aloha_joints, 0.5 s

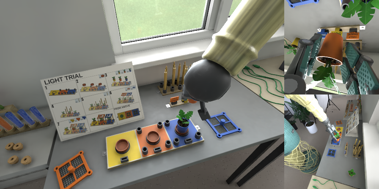R joints 132 11 33 120 -94 -69 150, 678 -158 170, 36 -56 -74, 83 55 -1, 46. Torso joints 599. Base. Camera 491 210 517, 61 -44 -66, -64 -77 -8
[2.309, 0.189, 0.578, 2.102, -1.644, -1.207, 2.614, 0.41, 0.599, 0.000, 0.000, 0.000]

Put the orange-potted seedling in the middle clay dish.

[2.270, 0.039, 0.710, 1.948, -1.512, -1.267, 2.565, 0.40, 0.599, 0.000, 0.000, 0.000]
